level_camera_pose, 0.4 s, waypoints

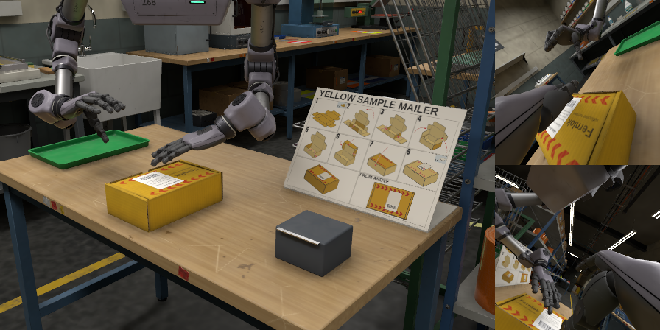R -353 343 1289, 75 57 -35, 46 -82 -35, 96, tips 15 -12 123, 26 106 124, 5 106 126, -16 107 122, -39 99 105. L -150 461 1249, -25 97 -5, 95 25 19, 23, tips 55 -104 74, 30 -143 98, 5 -142 113, -20 -143 100, -44 -122 86. Base. Camera 1342, 0 33 94, 100 0 0
R412586572575557465546418465096t500500500i500500500m500500500r500500500l500500500 L462615562475597495595525519023t500500500i500500500m500500500r500500500l500500500 B500500500

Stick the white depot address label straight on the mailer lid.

R412586572574557464545418465096t500499500i500500501m500499500r500499500l499503499 L473598574476597495595524518029i500500499m500489488r500498498
